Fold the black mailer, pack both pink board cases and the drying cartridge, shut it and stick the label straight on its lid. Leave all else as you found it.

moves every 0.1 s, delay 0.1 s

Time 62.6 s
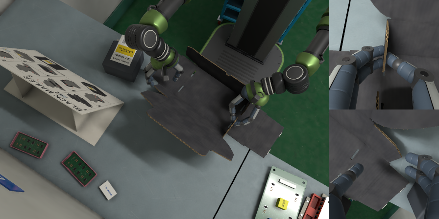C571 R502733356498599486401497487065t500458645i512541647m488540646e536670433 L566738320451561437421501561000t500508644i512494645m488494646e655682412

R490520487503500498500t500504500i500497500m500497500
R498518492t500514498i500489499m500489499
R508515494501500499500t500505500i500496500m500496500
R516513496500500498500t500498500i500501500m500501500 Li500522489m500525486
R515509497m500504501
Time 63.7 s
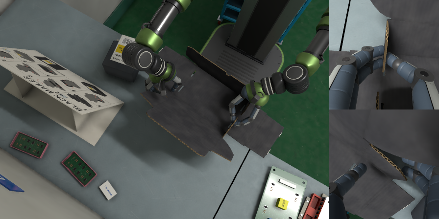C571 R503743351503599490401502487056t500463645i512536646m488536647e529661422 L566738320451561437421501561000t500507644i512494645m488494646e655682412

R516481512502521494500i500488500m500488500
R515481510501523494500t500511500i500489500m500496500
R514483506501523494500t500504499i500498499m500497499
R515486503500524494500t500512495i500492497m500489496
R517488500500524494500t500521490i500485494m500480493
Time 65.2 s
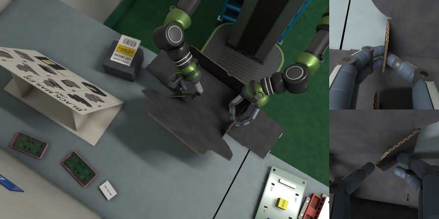C571 R525736342509596472424525560031t500477646i512528649m488522647e548677444 L566738320451560437421501561000t500508644i512494645m488494646e655682412

R502507489497502501500i500494498m500499499
R500497503502499504500i500494499
R498489513506497508500i500495499
R493485519508497510500i500496499
R487486520508498511500
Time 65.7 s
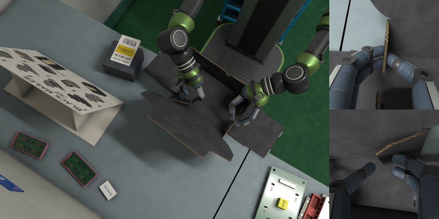C571 R525735343503597474422518560026t500478646i512521646m488521646e549677444 L566738320451561437421501561000t500508644i512494646m488494646e655682412

R482490519508499510500i500498500
R479494517508500509500i500499500
R478496515508501507500
R478497513507501506500i500501500
R484498509i500502500
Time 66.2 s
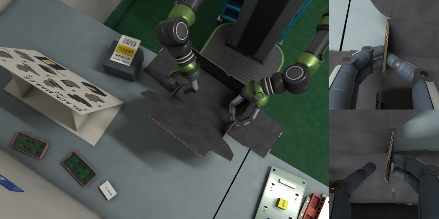C571 R517733350491598485421502561025t500478646i512519646m488521646e548677445 L566738320451561437421501561000t500508644i512494646m488494646e655682412

hold
hold
R499500501501500500500
hold
hold
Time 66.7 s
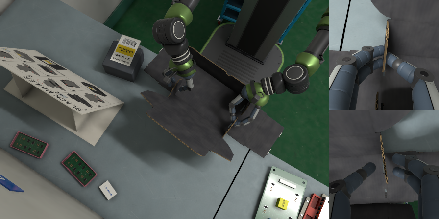C571 R514732351490599487421500561026t500478646i512521646m488521646e548677445 L566738320451560437421501561000t500508644i512494646m488494646e655682412

R501500500t500505500i500496500m500496500
R501501500
Rt500505500i500496500m500496500
R501501500t500505500i500496500m500496500
R501501500t500505500i500496500m500496500
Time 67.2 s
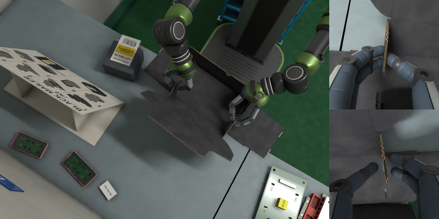C571 R515733351490599487421500561017t500483646i512517646m488517646e548677444 L566738320451561437421501561000t500508644i512494646m488494646e655682412

Rt500505500i500496500m500496500
R500502500t500505500i500496500m500495500
Rt500505500i500496500m500496500
R500502499t500505500i500496500m500495500
R501501499499501501500t500505500i500496500m500495500
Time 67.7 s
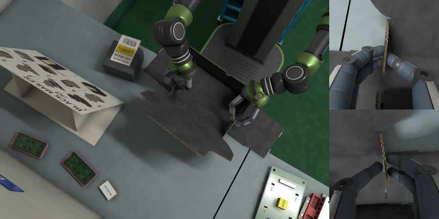C571 R515733351490599487421500561004t500490646i512512646m488511646e548677444 L566738320451561437421501561000t500508644i512494646m488494646e655682412

R501502500498501502500t500504500i500496500m500495500
R501503501497500503500t500500499i500495500m500501500
Rt500507496i500496498m500495497
Rt500519490i500487494m500485493 Lm500527484
R500502500499500500500t500528482i500480488m500477488
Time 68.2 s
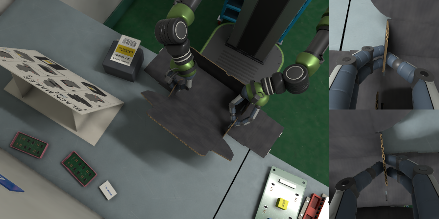C571 R515734351487598485421499562000t500493645i512509647m488509646e549678446 L566738320451561437421501561000t500508644i512494646m488494646e655682412

Rt500529481i500477487m500475487
hold
Rt500527482
L500506501t500486493i500511495m500514493
L500505501t500500499i500501500m500501500
L500503501t500501500i500499500m500499500
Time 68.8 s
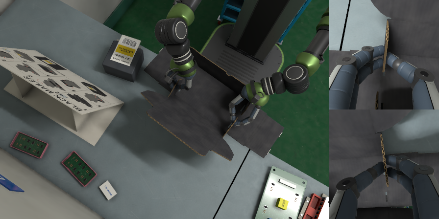C571 R515734351487598484421500562000t500495644i512508646m488509646e549678446 L566738320451561437421501561000t500508644i512494646m488494646e655682412

L500502500t500502500i500497500m500497500
L502490503504501500500t500503500i500496500m500496500
L507473510511504500500t500508500i500491500m500490500
R504501505497500503500 L512462514516506499500t500518501i500483500m500482500
R508502509491500507500 L515463514517507499500t500521501i500478500m500478500
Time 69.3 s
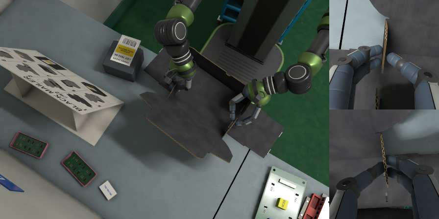C571 R514734350487598484421500562000t500495644i512508646m488509646e549678446 L566734321450565443422496563011t500515644i512487646m488487647e656682412

R511504513486500511500 L518473510515506500500
R512506516482500513500 L522482505515505501500
R513508516481500515500 L529491498516505502500i500496500
R513510516481500515500 L538499492519506503500
R512512515481500515500 L545504488521507504500
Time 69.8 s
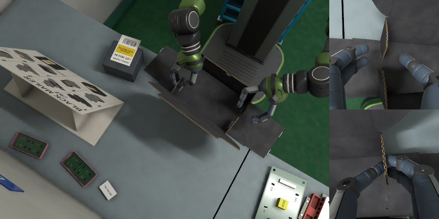C571 R518736355470588463421499562000t500495644i512508646m488509646e559682464 L576726324445576466429478567049t500534645i512468646m488467647e655682410

R512514515481500515500 L549506486522508505500
R509514513484500512500 L551506486522507506500
R506511510490500508500 L551508488521506506500
L548510492517504505500
L544514497513501505500
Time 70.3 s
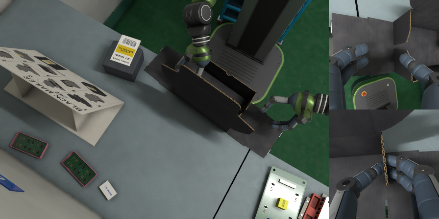C571 R521738359458574447421499562000t500495644i512508646m488509646e564682476 L594728320437577492437455564049t500534645i512468646m488467647e654681399

L542521505507497505500
Rt500526483m500475486 L542528514502493506500
L540534519498490507500
L534535518496488507500
L526537513495487507500
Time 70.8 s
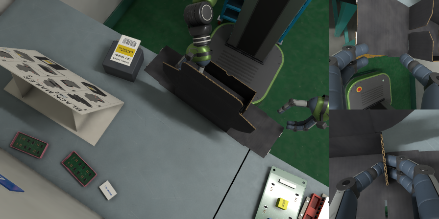C571 R521739359457573447421499562000t500495644i512508645m488509646e565682477 L613740324430571491437445555049t500534645i512468646m488467647e657681400

L518540506494486507500
L513545500494485509500
L510551495494483510500
L507545493494485509500
L505530496496489505500
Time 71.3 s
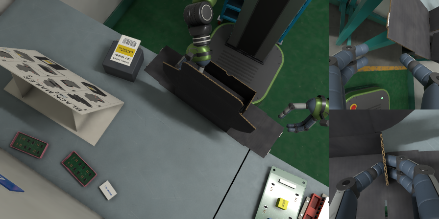C571 R521739359457573447421499562000t500495644i512508645m488509646e565682477 L618756324425561473435441547049t500534645i512468646m488467647e659681400

L502514499498495502500
hold
L500501501
hold
hold
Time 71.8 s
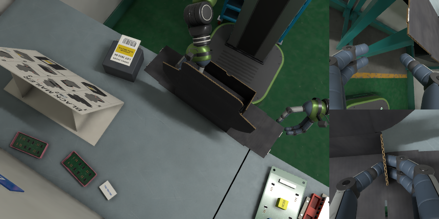C571 R521739359457573447421499562000t500495644i512508645m488509646e565682477 L619761323426558466433440545049t500534645i512468646m488467647e660680395

L493500490500497502500
L486501480499495504500
L483501475499495504500
L485498477498496503500
L492487485499497502500
L497474493
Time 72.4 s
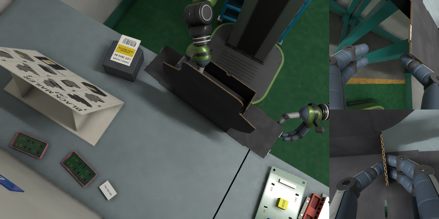C571 R521739359457573447421499562000t500495644i512508645m488509646e565682477 L614761315425554462434438542049t500534645i512468646m488467647e660678387

Rt500526484i500477487 L498464500500500500500
L496458504500502498500
L493456506501504497500t500500501
L491456507501505497500t500501501
L488459508502507496500
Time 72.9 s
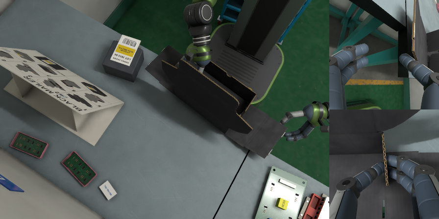C571 R521739359457573447422499562000t500495644i512509645m488508646e565682477 L613747315426556463433439542049t500533646i512468646m488467647e658681402

L484462511502508495500
Rt500525485i500474487 L481465513503510494500
L478467515503511493500
L474470517504514491500t500503500
L470473519505516491500
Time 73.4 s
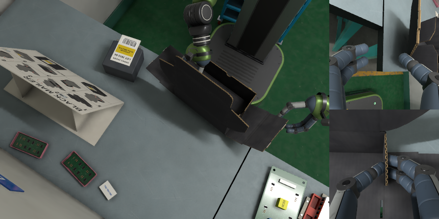C571 R521739359457573447422500562000t500495644i512510646m488508646e565682477 L607733319427562473434442548048t500533646i512468646m488467647e657682407

L468479520506516491500
L467484521507516491500
L466489522508516491500
L465493523508516492500t500502500
L464498523508516492500
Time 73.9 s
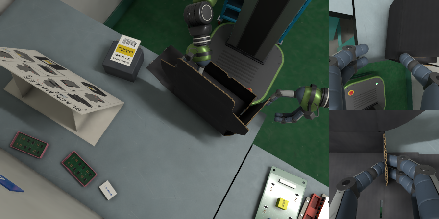C571 R521739359457573447422499562000t500495644i512509645m488508646e565682477 L593725328433574497439446558050t500534646i512468646m488467647e655681403

L465505523509515493500
L468511520507512494500
L472516519505508496500
L479518518501499497500t500505500
L485517517496491497500
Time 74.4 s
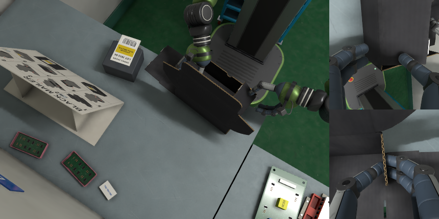C571 R521739359457573447421499562000t500495644i512508645m488508646e565682477 L581728336440579515444445563048t500533645i512468646m488467647e651680397

L491514516492486496500
L494512514489485495500t500502501
L497512511485488492500m500502500
Ri500477487m500475485 L497515508483492490500t500494500i500504500m500507500
L496517506482496486500t500493499
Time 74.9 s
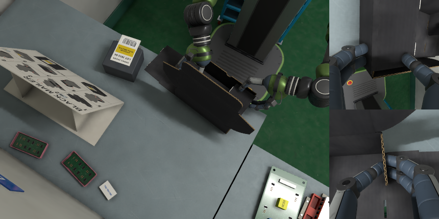C571 R521739359457573447421499562000t500495644i512508645m488508646e565682477 L577734341446584496431458559055t500538646i512467646m488464647e656682412

L497518503484497485500
L497515502489498488500m500507499
Lt500499500m500506499
Lt500499500i500504499
Lt500498500m500506499
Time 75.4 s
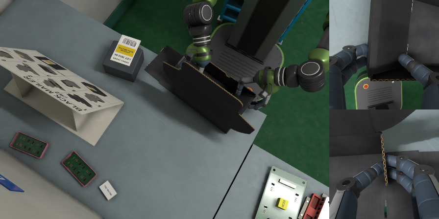C571 R521739359457573447421499562000t500495644i512508645m488508646e565682477 L577739341459589479424479561047t500532645i512468646m488467646e657682415

Lt500499500m500505500
Lt500501500i500502500m500504500
Li500504500m500505500
L499504499500500497500t500495499i500508499m500510499
L498506496499499493500t500493499i500509499
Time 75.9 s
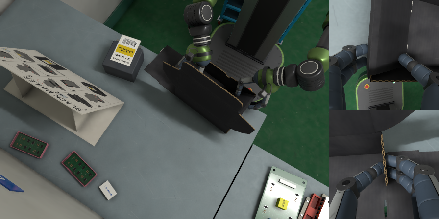C571 R521739359457573447421499562000t500495644i512508645m488508646e565682477 L577739341460589479424480561047t500532645i512469646m488467646e657682415

L499508496498498490500t500490498i500511498m500512498
L499508496496497490500t500490498i500511498m500512498
L500507497496496490500t500490498i500512498m500513498
L500507497495496490500t500491499i500512498m500513498
L500506498495496490500t500491499i500512498m500513498
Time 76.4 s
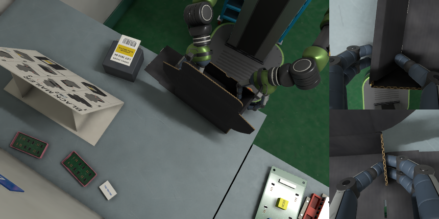C571 R521739359457573447421499562000t500495644i512508645m488508646e565682477 L577742340473593474420493559031t500524643i512477645m488475645e656682413

L500506498495496490500t500490498i500512497m500513497
L500506498496496490500t500491498i500513497m500514497
L500506498496496490500t500491498i500513497m500514497
L502505498497496492500t500490497i500513497m500514496
L503506497499498495500t500489497m500514496
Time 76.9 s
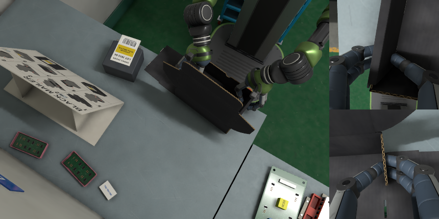C571 R521739359457573447421499562000t500495644i512508645m488508646e565682477 L578743339487593467417508555020t500518643i512482645m488481645e656682412

L505506496503500500500t500488496i500514495m500515495
L506505495505502504500
L507505495507503507500t500487496i500514495m500515495
L507505495508504508500t500485495
Rt500525485m500474484 L506505496508504509500
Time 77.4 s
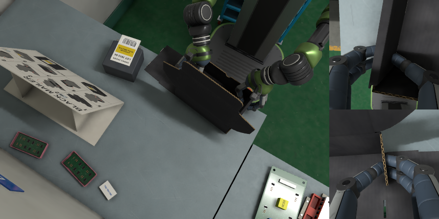C571 R521739359458573446421499562000t500495644i512508645m488508646e565682477 L579743338485594470417504556018t500519643i512485644m488483645e655682412

L505505496508504509500t500481493
L505504497507504509500t500480492m500512495
L505503497507504509500t500478491
L504504498504502505500
L503504498501500500500t500476490i500510497m500512496
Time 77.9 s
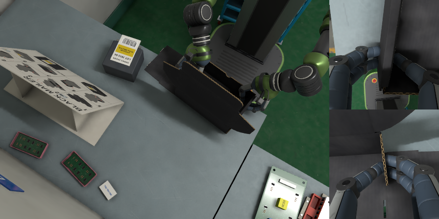C571 R521739359458573447421500562000t500495644i512508645m488508646e565682477 L579743337471594481421488560017t500521644i512488643m488486644e654682410

L503503499499499497500t500475489i500510497
hold
L503504499t500474487i500511496m500513495
hold
Lt500472487i500512496m500514495
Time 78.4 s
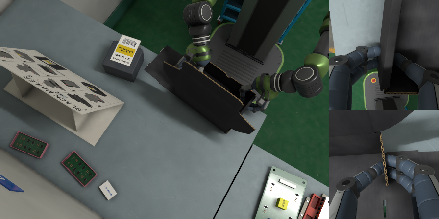C571 R521739359458573447421500562000t500495644i512508645m488508646e565682477 L579743337471594481421488560016t500521644i512488643m488486644e654682410

hold
Lt500474488i500514495m500516494
L502503500501500502500i500515495m500517494
L503501500505502507500
L504501499508503512500i500514495m500516494
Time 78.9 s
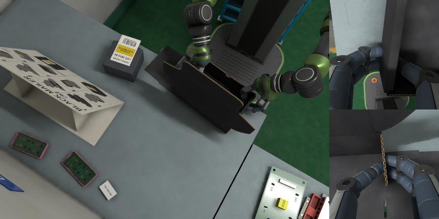C571 R521739359458573447421499562000t500495644i512508645m488508646e565682477 L580744337471594481421488560004t500512641i512492642m488490643e654682410

L504501499511503516500
L504500499512502517500t500478489m500516493
L504500499512501517500
L504499499510501515500
Lt500475486i500512495m500516494
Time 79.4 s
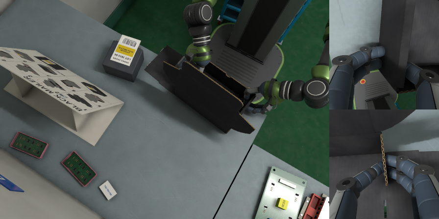C571 R521739359458573447421499562000t500495644i512508645m488508646e565682477 L581744337454588494427466559005t500514643i512494642m488491643e653682406

L501499500502500504500
L499499501497499496500
L498500502493499490500
L497500502491499486500
L497501502490498485500
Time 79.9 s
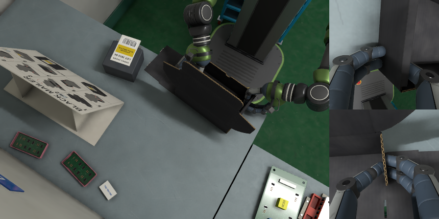C571 R521739359457573447421499562000t500495644i512508645m488508646e565682477 L581744337452588495428464559005t500515644i512494643m488491643e653682406

L497502502490497485500
L498502502491497487500
L498502501494497492500
hold
L500503500499499499500
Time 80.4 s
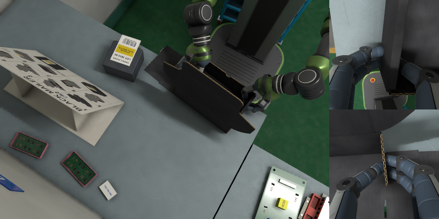C571 R521739359458573447421499562000t500495644i512508645m488508646e565682477 L580743337471594482421487560003t500512642i512493643m488491644e654682410

Lt500478488i500514494m500516492
hold
Rt500523487i500479489m500475485
R500502500t500511495i500490496m500488495 L500502500t500484492i500509496m500511495
Rt500499500i500501500m500501500 Lt500488495i500506498m500508497
R500501500500500500500t500498500i500502500m500502500 Lt500491497i500504499m500506498
R499500500t500497500i500503500m500503500 L500502501t500493498i500502500m500505499
R503491505500500501500t500497500i500503500m500503500 Lt500494498i500501500m500504499
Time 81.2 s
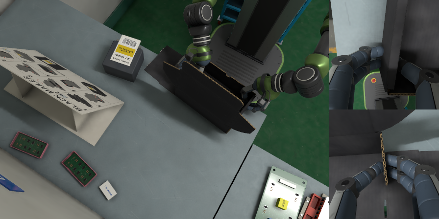C571 R521739359458573447421499562001t500492645i512510646m488510646e565682477 L580743337471594481421488560005t500513643i512492643m488490644e655682410

R509478513t500488500i500510500m500509500 Lt500494498i500501500m500503499
R514470517500499500500t500487500i500511501m500510500 Li500503500m500504499
R516469517501499498500i500508501 Lt500494499i500503500
R516474510501498496500i500504501 Lt500495499
R516481503502497494500
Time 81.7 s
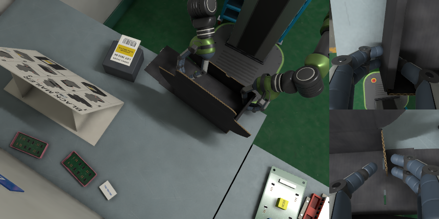C571 R524732363458573447421499561023t500480645i512520646m488520646e567681483 L580743337471594481421488560006t500513643i512491645m488489644e655682410

R519487494503495491500t500499500i500501500m500501500 Li500504499m500505499
R523490486504493486500t500499501
R527492479503491483500
R529494475502490481500
R529498471498490481500
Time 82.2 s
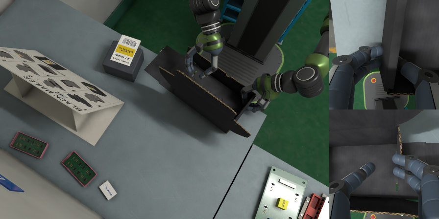C571 R533726360473580447417508556027t500477646i512521646m488522646e566682480 L580743337471594481421488560005t500513643i512491645m488489645e655682410

R529501468493491482500
R528504466489492482500
R528506466487493483500
R527506465485494483500
R527507465485494483500
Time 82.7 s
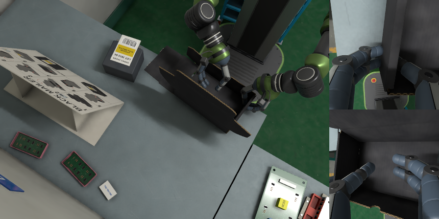C571 R545726347500579439416534543028t500477646i512522646m488522646e562682469 L580743337471594481421488560005t500513643i512491645m488489645e655682410

R527507465485494483500
R527507465485494484500
R527507465485494484500
R527507465485494484500 Lt500495499
R521505472488495487500
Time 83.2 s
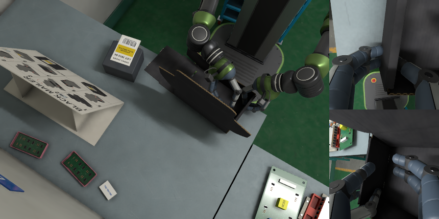C571 R557729332523562425424560526028t500477646i512522646m488522646e558681457 L580743337471594481421488560005t500513643i512491645m488489645e655682410

hold
hold
hold
hold
hold
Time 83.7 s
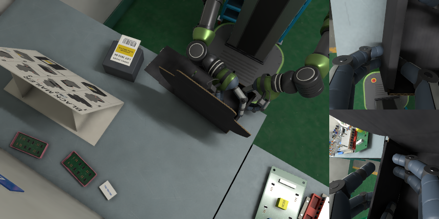C571 R563730325533551420431570516028t500477646i512522646m488522646e555679448 L580743337471594481421488560006t500513644i512491645m488490645e655682410

R500503501500500499500
R499507501
R499511502499500499500
R499513502
R499513501 L500503501t500494498i500505498m500506498
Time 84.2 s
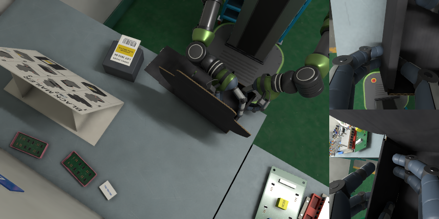C571 R563732325533550420431571516028t500477646i512522646m488522646e555678447 L580743337471594481421488560006t500513644i512491645m488490645e655682410

R499512501 L500504501
R500512502 L500505500
R500513502t500503499 L500505500500500500500
R501514501t500505499
R501514501t500508498 L500505501
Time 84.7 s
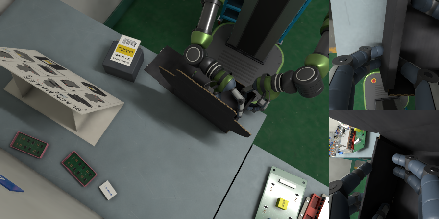C571 R562735325534548419432572515033t500471646i512522646m488522646e554677444 L580744337471594481421488560005t500513644i512492644m488490645e654682410

Rt500511498
Rt500513498 L500504501
Rt500516498
Rt500517497
Rt500519497
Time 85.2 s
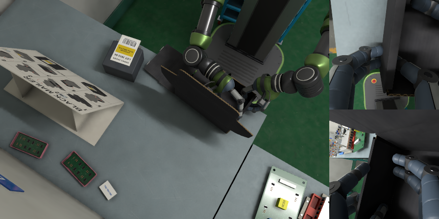C571 R562736325534548419433573514036t500468646i512522646m488522646e553677442 L580744337471594480421488560005t500513644i512491644m488490645e654682410

Rt500520496
R502510502t500515497i500506500m500506500 Lt500495498i500504499m500504499
R503506501 L500503501t500498500i500501500m500502500
R503500500 L499501501500500500500t500501500i500499500m500499500
R504487500503500502500t500513496 L499500501t500502500i500498500m500498500
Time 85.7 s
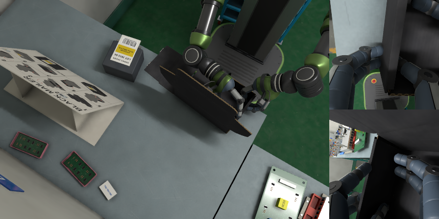C571 R562736325534548419433573514038t500471646i512526646m488526646e553677443 L580744337471594480421488560006t500513644i512491645m488489645e655682410

R503475500503500502500 L499498501t500503500i500497500m500497500
R499473503503500503500i500501500 L499496501499500501500t500504500i500496500m500496500
R494477509504500504500t500497501 L499493502t500512501i500486501m500487501
R485487518509501507500t500490503 L499480502500500499500t500520501i500478502m500479501
R476493526513502510500t500489503 L499465501502500497500t500518501i500479502m500480501
